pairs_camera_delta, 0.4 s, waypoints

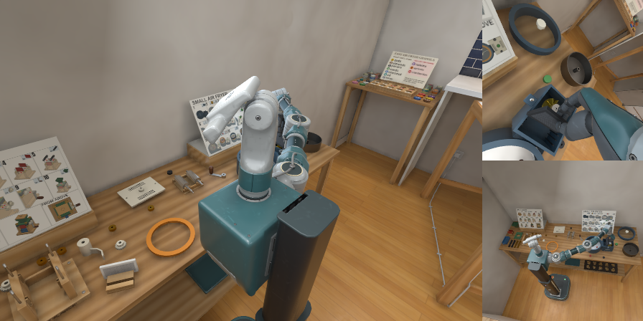R 218 -145 1397, -14 96 23, 62 -10 78, 3, tips 13 37 124, 23 54 125, 6 56 126, -10 43 56, -22 42 51. Base. Camera 815, 5 -83 -55

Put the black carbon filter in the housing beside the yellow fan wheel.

position x=-2 y=+4 z=-2 rotation rx=+4.0 ry=+2.3 rz=-3.1 grip=-3 thumb thumb_x=+3 thumb_y=+15 thumb_z=-5 index index_x=-1 index_y=-7 index_z=-3 middle middle_x=-1 middle_y=-10 middle_z=-5 ring ring_x=+0 ring_y=-1 ring_z=+0 little little_x=+0 little_y=+0 little_z=+0 | base forward=+0 left=-1 turn_left=+0.0
